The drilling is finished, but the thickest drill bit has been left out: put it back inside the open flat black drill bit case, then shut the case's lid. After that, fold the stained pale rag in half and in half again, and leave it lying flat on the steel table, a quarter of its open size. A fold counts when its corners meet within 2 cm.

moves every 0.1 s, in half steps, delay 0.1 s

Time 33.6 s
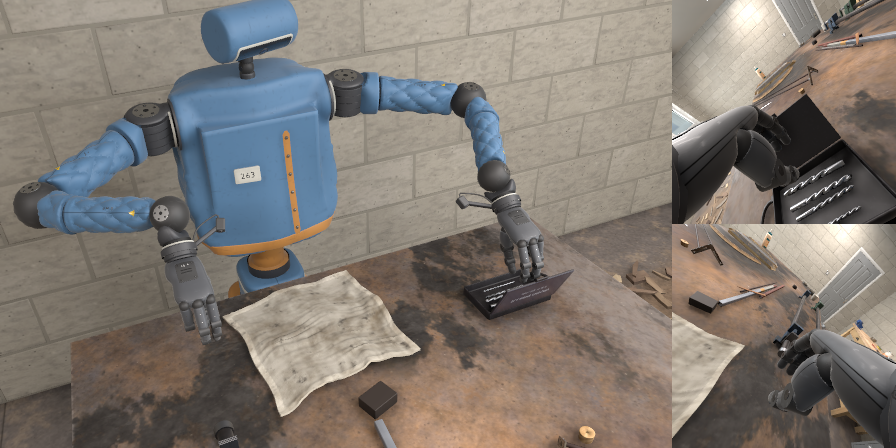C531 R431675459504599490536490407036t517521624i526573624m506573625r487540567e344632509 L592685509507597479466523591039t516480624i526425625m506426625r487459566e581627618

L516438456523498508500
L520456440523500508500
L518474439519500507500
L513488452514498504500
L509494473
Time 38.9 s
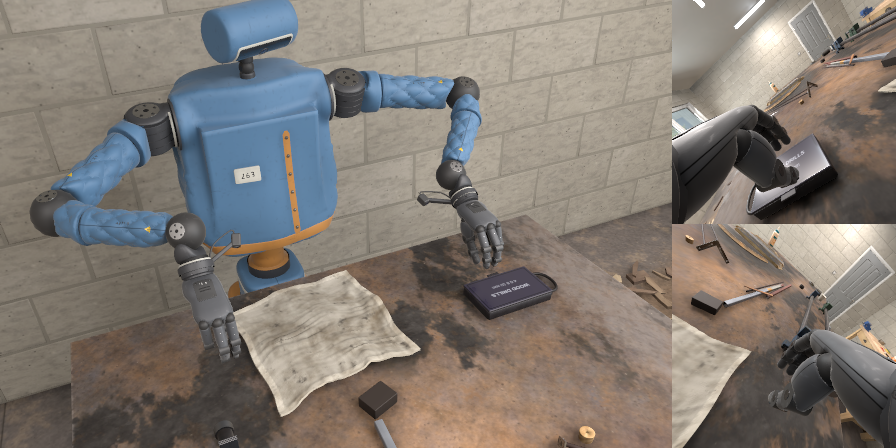C531 R441682452502600494540494408036t517521624i526573624m506573625r487540567e356636504 L571689520514592464465539585036t517479624i526427625m506426625r487460567e581632630

R536524479502494501500 L433484432519494509500
R533524478502494501500 L432490430519494509500
R533524478505496503500 L431496428519494509500
R535524477505496503500 L432502430519494509500e471504384
R536522479502494501500 L432506430519494507500e464500388
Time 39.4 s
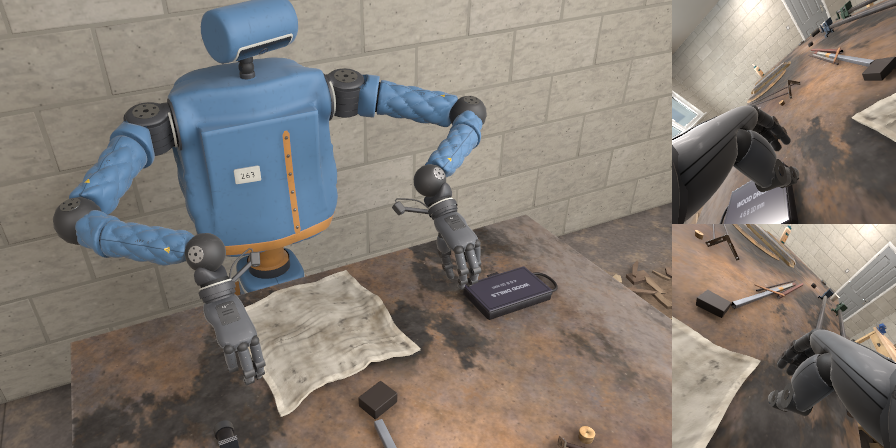C531 R451689447501600498544498410036t517521624i526573624m506573625r487540567e365638502 L554688503507598481458520588036t517479624i526427625m506427625r487460567e579635607

R532522480502494501500 L434512431519494507500
R530520481502496501500 L435518433517494508500
R527516484 L438522435514494506500
R522514490500498500500 L441526440512496507500
R516510491500498500500 L454522455507498504500
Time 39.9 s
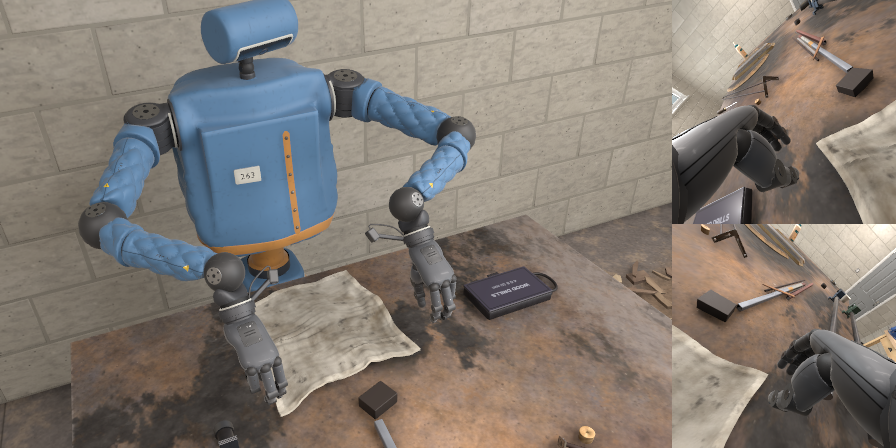C531 R459695441499600501547501412036t517521624i526573624m506573625r487540567e378640500 L537694485501600498452502588036t517479624i526427625m506427625r487460567e566637579

R511506495 L468516470505498503500
R506502498e516496499 L483508486
R502498501500500500500
R501494502
L501498502
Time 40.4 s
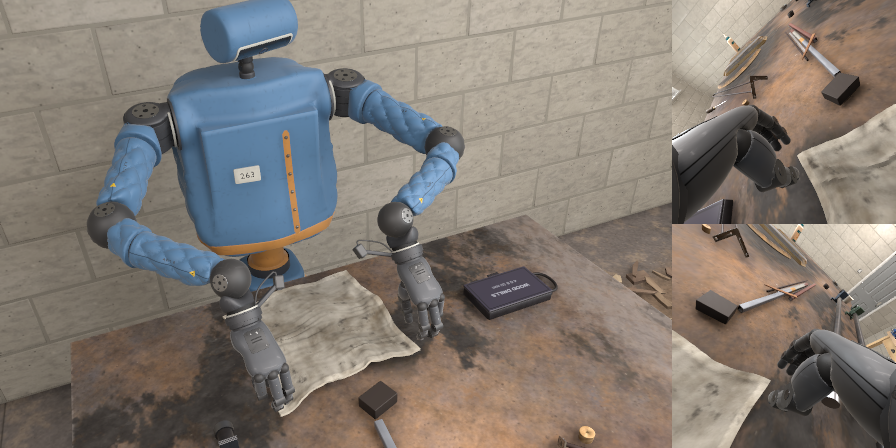C531 R461697440499600501548501412036t517521624i526573624m506573625r487540567e382640500 L531697479499600502451498587036t517479624i526427625m506427625r487460567e558639569

hold
R499498502
L499496502
hold
R497498503
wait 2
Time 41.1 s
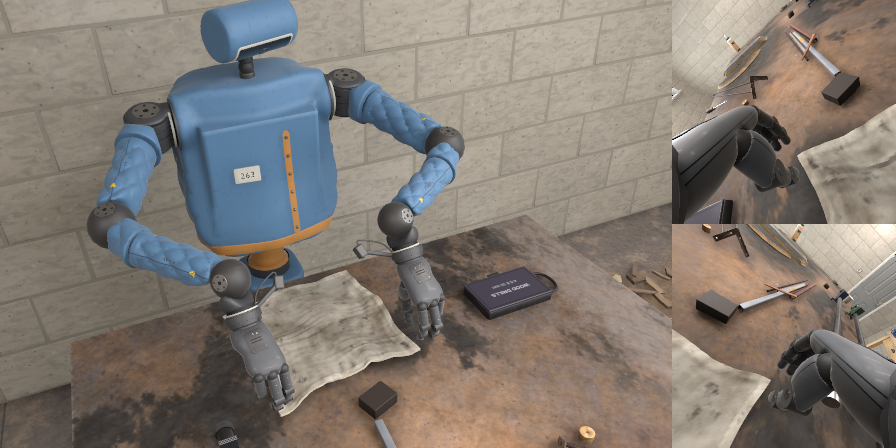C531 R461697440499600501548501412036t517521624i526573624m506573625r487540567e382640500 L531697479499600501451498587036t517479624i526427625m506427625r487460567e558639569

hold
R509508508t500497500i500503500m500503500 L491508498t500503500i500497500m500497500
R517520514 L484522494
R520532517500498500500 L481534491t500503500m500498500e478514481
R519538515 L481538491
R514534513 L486532494
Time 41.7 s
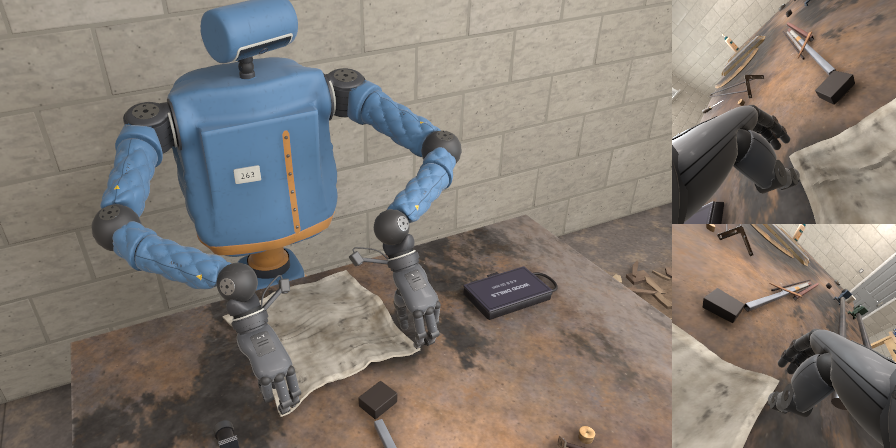C531 R464701442499600501549502413041t517518624i526576624m506576625r487540567e384643501 L529702477499600501451498587041t517482624i526424625m506424625r487460567e555641567

R509524510 L491524498
R504518505 L496518501
R501514502t500502500i500498500m500498500 L496516501t500498500i500503500m500503500
R497508505t500505499i500499500 L497510505t501495500i500502500m500502500
R496506507t500510499i500498500m500497499r500500498 Lt501497500i500502500m500502500
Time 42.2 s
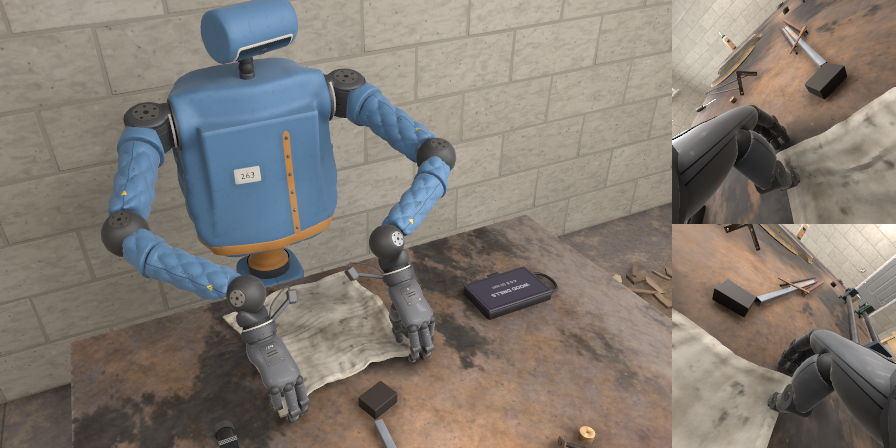C531 R467708443499600501549501413041t517518624i526575624m506576625r487540567e387647502 L526708476499600501451499587042t516483624i526424625m506425625r487460567e552645566

R496506507t500504500i500496500m500496500r500499500 L498508507i500501500
R495506506t501503500i500498500m500498500 L498508509t502492499i500504499m500504499r500500498
R493506506t501508498i500496499m500495499r500500498 L496508509t502487498i499507499m500507498r500500497
R494506508t502514497i499493499m500493498r500500497 L496508509t502484497i499508499m500508498
R494506508t501514497m500493498r500500497 L496506509t502487497i500506499r500500497
